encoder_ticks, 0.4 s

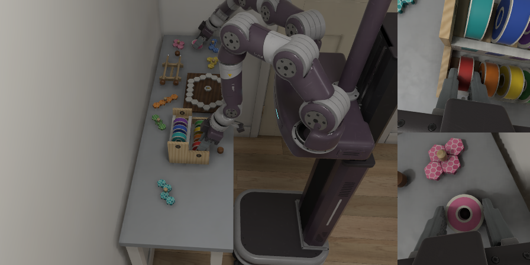R joints 60 96 -9 50 -125 -30 88, 448 -672 22, 54 -12 -83, -23 -97 -1, 55. L joints -33 43 31 112 28 -31 5, 390 39 74, 44 1 -90, 0 -100 -1, 20. Torso joints 801. Base. Camera 350 891 1106, 4 -66 -75, -100 -6 0
2728,3135,1948,2621,622,1704,3050,55,1672,2542,2402,3319,2369,1693,2110,20,801,0,0,2048

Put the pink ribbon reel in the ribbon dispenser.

2728,3137,1948,2619,619,1705,3053,45,1670,2542,2401,3319,2372,1694,2109,35,801,0,0,2048
